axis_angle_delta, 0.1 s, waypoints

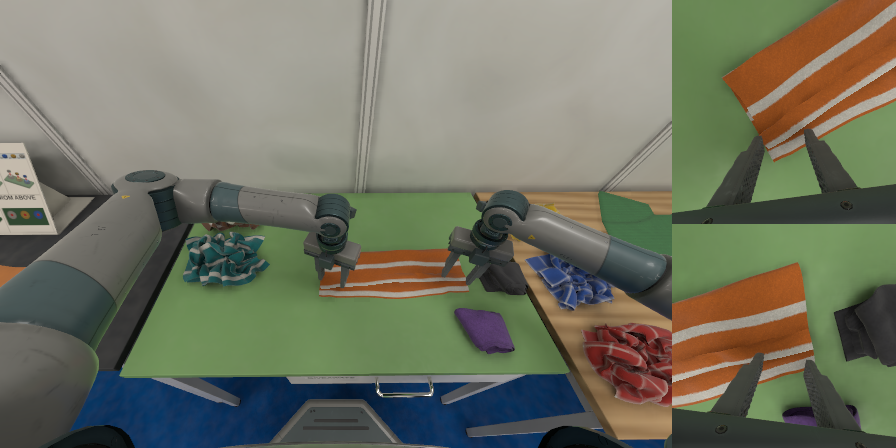R 494 -342 847, 1 1 -100, -36 -93 -2, 55. L 484 10 847, 2 1 -100, -37 -93 -1, 55. Base. Head 0 48. Camera 134 -2 1468, 67 0 -75, 0 -100 0

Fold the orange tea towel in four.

right position: -1.7 -0.7 -1.4; rotation: 0.01 0.00 1.00 14.6; gripper: 5.0
left position: -2.2 0.4 -1.4; rotation: 0.00 0.00 1.00 14.6; gripper: 5.0
base: 0.0 0.0 0.0
head: 0.2 0.0
